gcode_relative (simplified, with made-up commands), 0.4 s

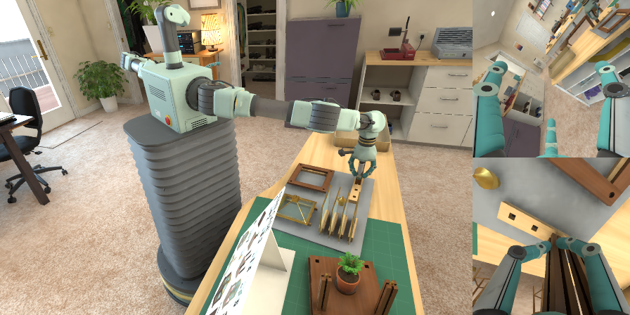R 490 -558 71, 0 0 -100, 92 39 0, 14, tips 0 -8 145, 16 8 146, -16 8 146. L 419 326 335, 57 -81 -13, -79 -50 -36, 142, tips 0 82 147, 71 -41 147, -71 -41 147. Base. Camera -418 -973 740, 49 69 -52, 79 -61 -7

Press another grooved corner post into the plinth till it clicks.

T1 G91 G1 X-16.3 Y-23.1 Z45.3 A0.0 B0.0 C1.6 S0.5
